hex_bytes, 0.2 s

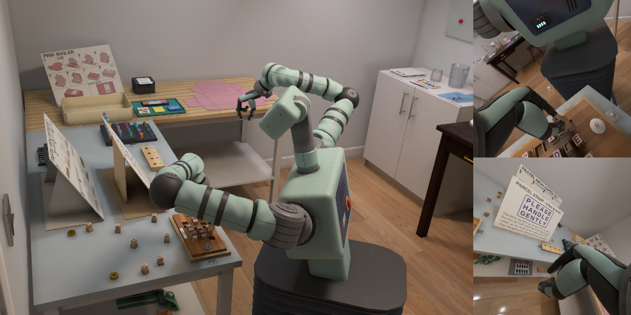R 67 666 1705, 0 100 0, -95 0 30, 10, tips 13 23 104, 13 55 105, 5 36 62. L -31 883 1315, -8 97 -24, -91 -17 -38, 4, tips 13 -26 104, 13 -49 106, 5 -37 56. Base. Camera 970, 2 44 90, 100 -5 0

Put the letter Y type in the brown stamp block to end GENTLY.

800800800800800800DDE8008008008008008008008008007FC7EC8087F8808840FFF800800800800800800800800800800800800
